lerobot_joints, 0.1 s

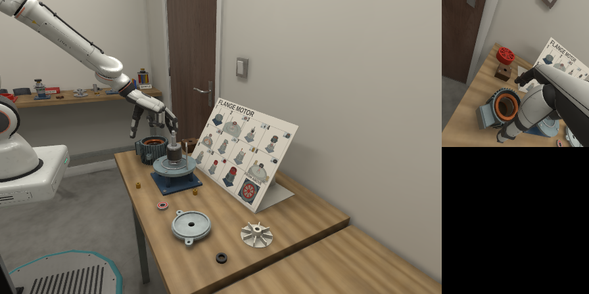R joints -20 -4 136 -52 21 58, 518 137 125, 1 0 -100, 100 -3 1, 136, tips 21 -16 175, 34 147 178, 9 149 177, -14 57 94, -31 55 85. Torso joints 504. Base. Camera 459 -889 512, 30 86 -41, 95 -32 3
{"j1.pos": -20.2, "j2.pos": -4.3, "j3.pos": 136.2, "j4.pos": -51.7, "j5.pos": 21.1, "j6.pos": 57.6, "grip.pos": 100, "thumb_x.pos": 21.3, "thumb_y.pos": -15.5, "thumb_z.pos": 175.2, "index_x.pos": 33.5, "index_y.pos": 146.9, "index_z.pos": 177.6, "middle_x.pos": 9.3, "middle_y.pos": 149.1, "middle_z.pos": 177.4, "ring_x.pos": -14.0, "ring_y.pos": 57.3, "ring_z.pos": 94.2, "little_x.pos": -30.6, "little_y.pos": 55.1, "little_z.pos": 84.9, "t1.pos": 503.9, "forward.pos": 0.0, "left.pos": 0.0, "turn_left.pos": 0.0}

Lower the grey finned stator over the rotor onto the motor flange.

{"j1.pos": -20.0, "j2.pos": -2.0, "j3.pos": 137.2, "j4.pos": -59.3, "j5.pos": 18.3, "j6.pos": 66.9, "grip.pos": 100, "thumb_x.pos": 21.4, "thumb_y.pos": -15.7, "thumb_z.pos": 175.1, "index_x.pos": 33.6, "index_y.pos": 149.2, "index_z.pos": 177.2, "middle_x.pos": 9.2, "middle_y.pos": 149.3, "middle_z.pos": 177.4, "ring_x.pos": -14.1, "ring_y.pos": 57.5, "ring_z.pos": 93.4, "little_x.pos": -30.1, "little_y.pos": 55.6, "little_z.pos": 84.6, "t1.pos": 503.9, "forward.pos": -0.1, "left.pos": -0.1, "turn_left.pos": 0.0}
